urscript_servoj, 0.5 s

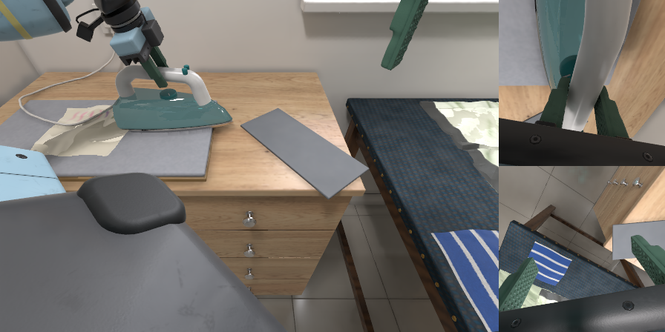R joints 155 0 -82 71 -59 107 -102, 428 59 323, 0 0 -100, 0 100 0, 110. L joints 74 102 -32 103 100 -81 -44, 423 571 147, 31 -2 -95, 74 64 22, 29. Torso joints 353. Camera 189 57 405, 49 49 -72, 71 -71 0
servoj([2.7112, -0.0083, -1.4300, 1.2349, -1.0235, 1.8665, -1.7719]) # right
rq_move(0) # right
servoj([1.2878, 1.7808, -0.5620, 1.8001, 1.7522, -1.4145, -0.7690]) # left
rq_move(187) # left
set_torso([0.353])

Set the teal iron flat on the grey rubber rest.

servoj([2.7138, -0.0059, -1.4282, 1.2379, -1.0221, 1.8672, -1.7703]) # right
servoj([1.4828, 1.4010, -0.3657, 1.7593, 1.5575, -1.8515, -0.7609]) # left
rq_move(254) # left
